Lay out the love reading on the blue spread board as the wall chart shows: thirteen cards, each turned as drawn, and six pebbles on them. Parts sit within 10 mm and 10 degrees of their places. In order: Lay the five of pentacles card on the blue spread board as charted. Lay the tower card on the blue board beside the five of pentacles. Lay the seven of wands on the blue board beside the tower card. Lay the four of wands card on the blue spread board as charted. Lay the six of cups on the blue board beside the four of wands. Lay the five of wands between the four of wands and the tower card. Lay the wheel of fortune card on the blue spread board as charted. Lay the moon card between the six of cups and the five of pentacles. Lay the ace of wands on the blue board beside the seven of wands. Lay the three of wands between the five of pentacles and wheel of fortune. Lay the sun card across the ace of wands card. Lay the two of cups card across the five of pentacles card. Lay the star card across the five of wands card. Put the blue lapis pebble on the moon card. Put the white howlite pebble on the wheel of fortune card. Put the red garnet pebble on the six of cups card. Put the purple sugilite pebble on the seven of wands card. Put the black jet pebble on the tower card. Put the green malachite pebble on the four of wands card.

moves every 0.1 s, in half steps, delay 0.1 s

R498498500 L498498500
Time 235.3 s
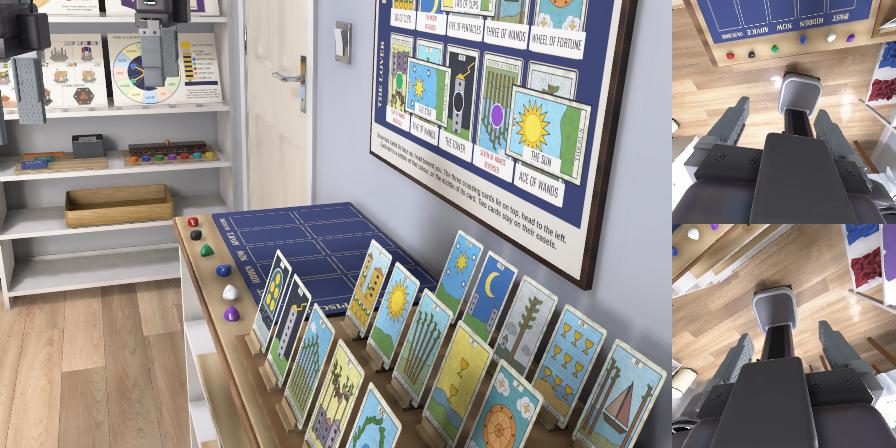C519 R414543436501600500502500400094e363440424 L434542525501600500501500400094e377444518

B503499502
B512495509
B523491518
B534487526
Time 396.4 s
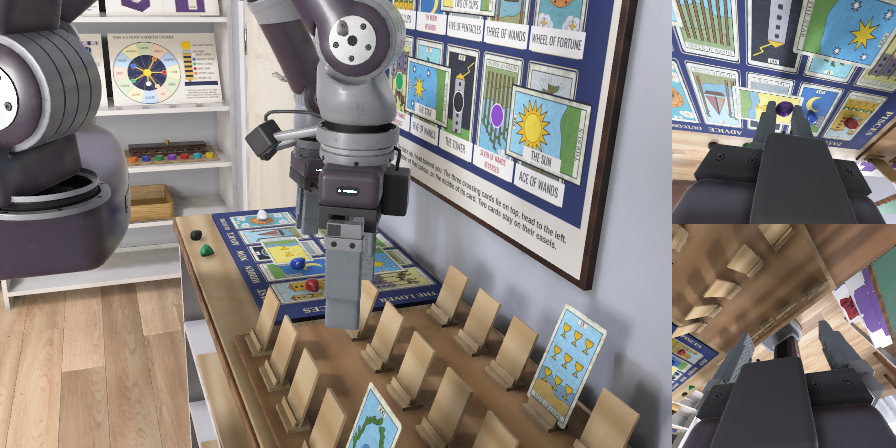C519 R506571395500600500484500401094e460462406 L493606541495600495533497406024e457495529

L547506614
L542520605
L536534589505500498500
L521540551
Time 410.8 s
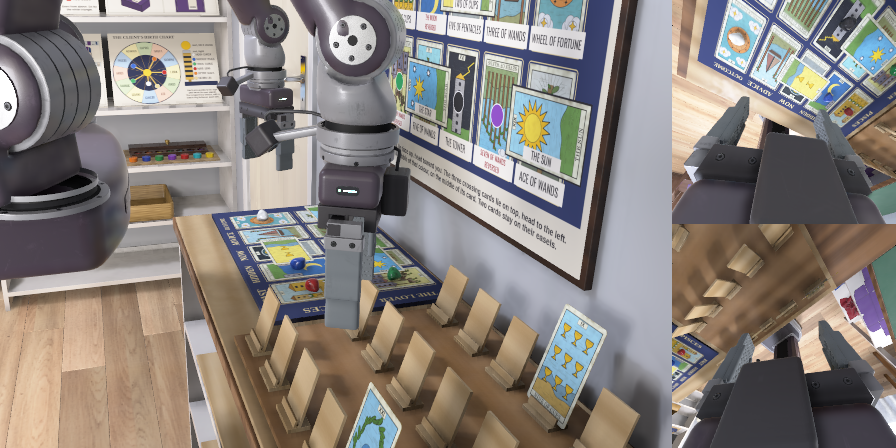C519 R506571395500600500484500401094e461463406 L466578551501600499567499426094e429467525

L402466570501484503500
L416472558502488501500
L434478544
L462486525501496503500
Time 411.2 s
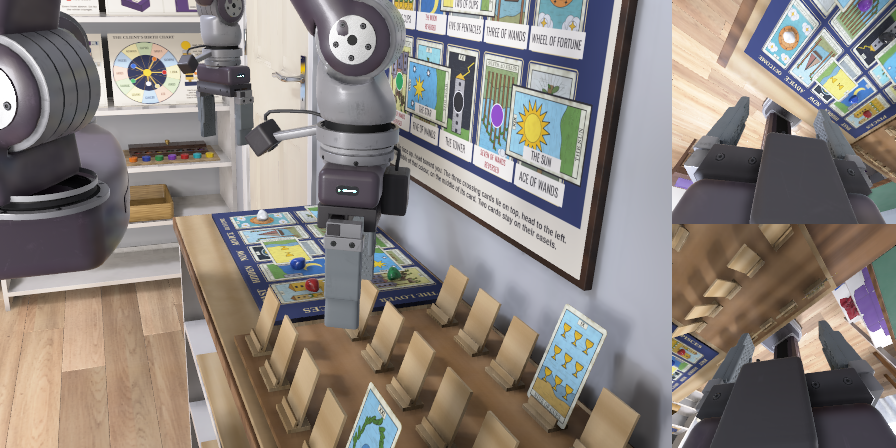C519 R506571395500600500484500401094e461463406 L450572562502600499573498432094e420463528

L487494509
L497498501501500503500
hold
hold
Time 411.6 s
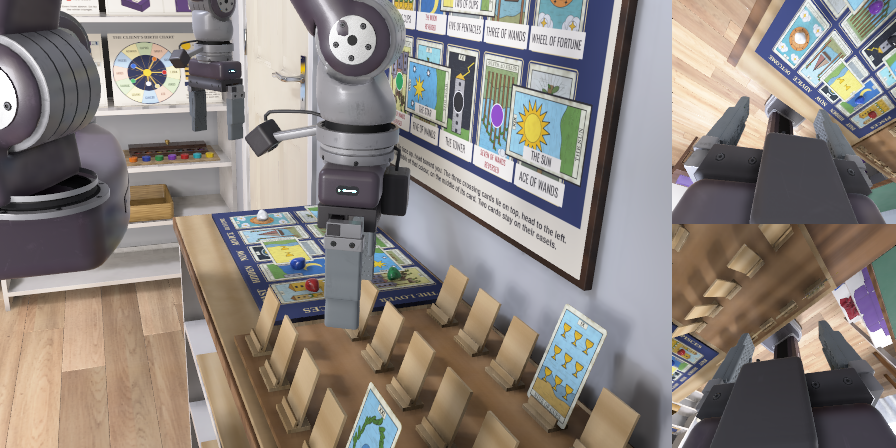C519 R506571395500600500484500401094e461463406 L447571564500600500574500433094e417463528

hold
hold
hold
hold
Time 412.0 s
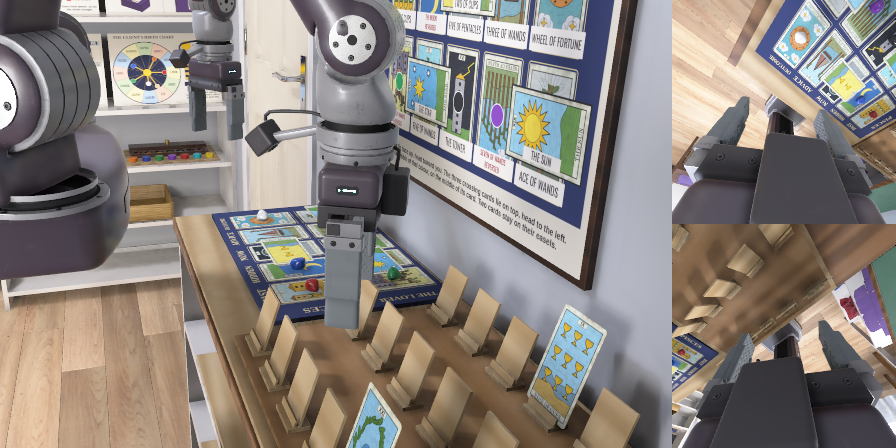C519 R506571395500600500484500401094e461463406 L447571564500600500574500433094e417463528

hold
hold
hold
hold
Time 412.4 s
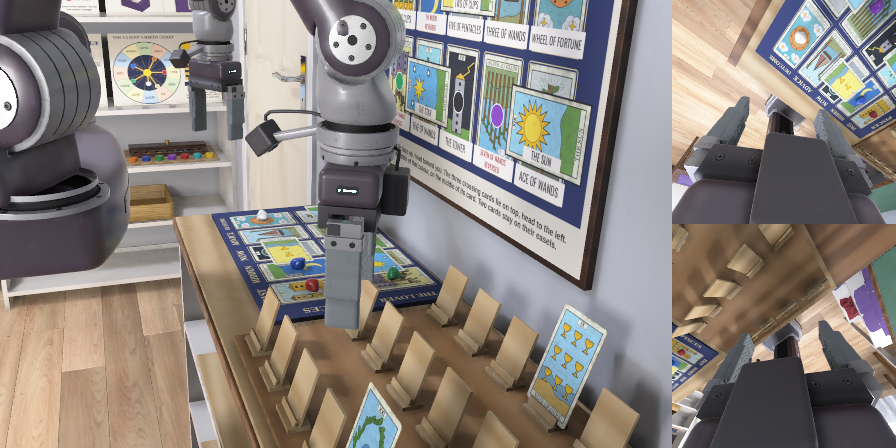C519 R506571395500600500484500401094e461463406 L447571564500600500574500433094e417463528

done
